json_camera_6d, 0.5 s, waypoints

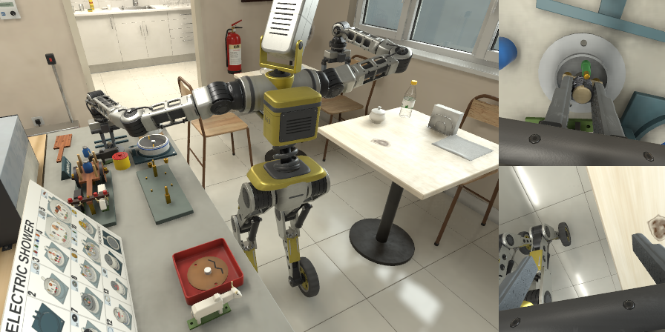R 400 -422 1491, 1 84 54, 94 -19 29, 110. L -604 -92 1368, 1 84 54, 89 -25 38, 22. Base. Camera 697, -1 -84 -54
{"right": {"position": [0.400, -0.422, 1.491], "rotation": [-0.345, -0.507, 0.790, 0.938, -0.192, 0.287], "gripper": 0.110}, "left": {"position": [-0.604, -0.092, 1.368], "rotation": [-0.458, -0.479, 0.749, 0.889, -0.253, 0.382], "gripper": 0.022}, "base": [0.000, 0.000, 0.000]}

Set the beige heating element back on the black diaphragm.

{"right": {"position": [0.400, -0.422, 1.491], "rotation": [-0.345, -0.507, 0.790, 0.938, -0.192, 0.287], "gripper": 0.110}, "left": {"position": [-0.605, -0.135, 1.342], "rotation": [-0.459, -0.479, 0.748, 0.889, -0.253, 0.383], "gripper": 0.019}, "base": [0.000, 0.000, 0.000]}
